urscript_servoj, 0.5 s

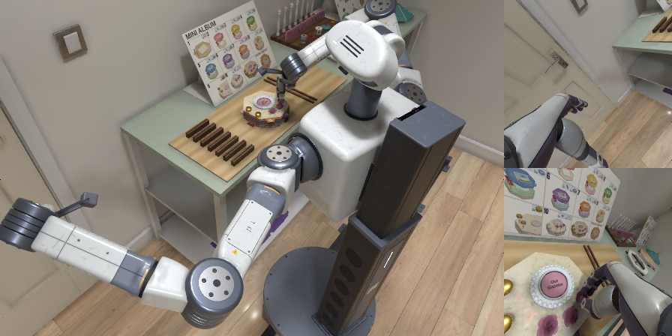R joints 115 33 -123 119 64 -81 123, 520 -165 80, 3 0 -100, 83 -56 2, 5, tips 15 36 124, 23 53 122, 6 60 125, -10 41 63, -21 39 57. L joints 85 124 -68 86 114 -78 -36, 226 704 223, 0 0 -100, -100 0 0, 96, tips 15 12 123, 21 -106 124, 4 -106 125, -13 -107 122, -28 -104 102. Torso joints 574. Base. Camera -375 632 925, 56 -41 -72, -58 -81 1
servoj([2.0078, 0.5820, -2.1549, 2.0833, 1.1180, -1.4146, 2.1454]) # right
rq_move(243) # right
set_thumb([0.015, 0.036, 0.124]) # right
set_index([0.023, 0.053, 0.122]) # right
set_middle([0.006, 0.060, 0.125]) # right
set_ring([-0.010, 0.041, 0.063]) # right
set_little([-0.021, 0.039, 0.057]) # right
servoj([1.4810, 2.1682, -1.1833, 1.4979, 1.9839, -1.3635, -0.6333]) # left
rq_move(0) # left
set_thumb([0.015, 0.012, 0.123]) # left
set_index([0.021, -0.106, 0.124]) # left
set_middle([0.004, -0.106, 0.125]) # left
set_ring([-0.013, -0.107, 0.122]) # left
set_little([-0.028, -0.104, 0.102]) # left
set_torso([0.574])
set_base([0.000, 0.000, 0.0000])

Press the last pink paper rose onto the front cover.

servoj([2.1198, 0.6421, -2.1151, 2.0923, 1.2388, -1.4209, 1.9855]) # right
rq_move(237) # right
set_thumb([0.015, 0.035, 0.125]) # right
set_index([0.023, 0.058, 0.125]) # right
set_middle([0.006, 0.058, 0.125]) # right
set_ring([-0.011, 0.041, 0.065]) # right
set_little([-0.021, 0.039, 0.059]) # right
servoj([1.4803, 2.1673, -1.1833, 1.4986, 1.9833, -1.3628, -0.6321]) # left
